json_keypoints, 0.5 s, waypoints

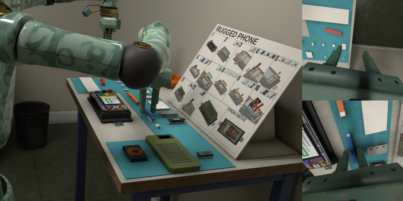R 536 -110 24, 0 0 -100, 100 2 0, 24. L 502 291 112, 0 0 -100, 11 99 0, 58. Base. Camera 167 -1055 403, 35 88 -33, 94 -34 10
{"right": {"points": [535.9, -109.5, 143.7, 514.0, -110.4, 23.7, 557.7, -109.7, 23.7]}, "left": {"points": [501.2, 290.8, 232.4, 506.0, 329.2, 112.3, 497.1, 251.9, 112.4]}, "base": [0.0, 0.0, 0.000]}

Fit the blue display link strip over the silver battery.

{"right": {"points": [535.6, -109.4, 141.8, 525.6, -110.1, 21.8, 545.6, -109.8, 21.8]}, "left": {"points": [501.1, 290.8, 232.5, 505.9, 329.2, 112.5, 497.0, 251.9, 112.6]}}
